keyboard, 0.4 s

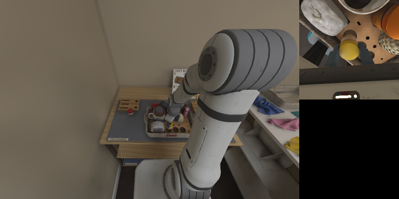R 142 604 375, 1 100 -1, 62 0 79, 41. Base. Camera 748, 0 70 71, 100 0 0

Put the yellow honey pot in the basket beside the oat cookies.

> f21 x10
